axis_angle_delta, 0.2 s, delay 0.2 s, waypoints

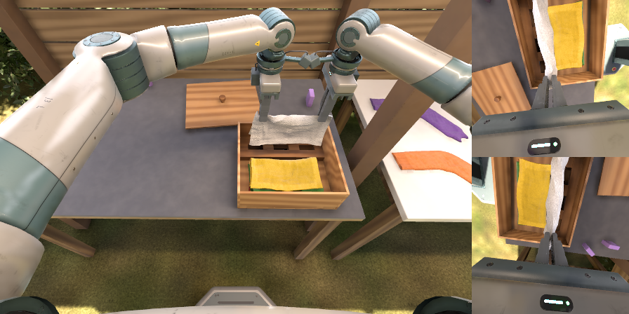R 651 -268 239, -1 0 -100, 100 -1 -1, 6. L 653 -86 240, 0 1 -100, -100 1 0, 9. Base. Head 0 54. Camera 130 -2 754, 58 0 -82, 0 -100 0

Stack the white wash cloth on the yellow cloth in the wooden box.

right position: 0.5 0.0 -3.5; rotation: -0.24 -0.37 0.90 0.3; gripper: 0.7
left position: 0.5 0.0 -3.5; rotation: -0.62 -0.61 -0.49 0.3; gripper: 0.6
base: 0.0 0.1 0.0
head: -0.1 0.0
